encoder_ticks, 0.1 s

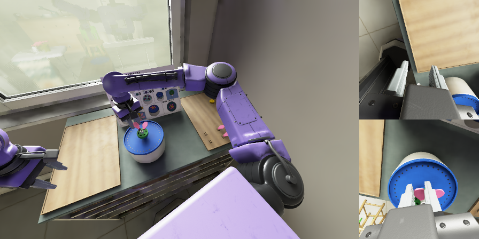R joints 108 22 78 87 -40 -104 79, 518 -49 171, -1 0 -100, 26 -97 0, 23. L joints 144 58 46 121 -35 -98 137, 420 240 197, 0 0 -100, 83 -55 0, 44. Torso joints 730. Base. Head -32 50. Camera 115 -41 612, 54 -35 -77, -54 -84 0
3276,2303,2930,3034,1595,862,2951,23,3685,2706,2575,3424,1644,934,3606,44,730,0,0,2048,1678,2617

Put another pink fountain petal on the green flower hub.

3265,2303,2926,3037,1578,876,2942,0,3685,2706,2575,3423,1644,934,3606,44,730,0,0,2048,1679,2618
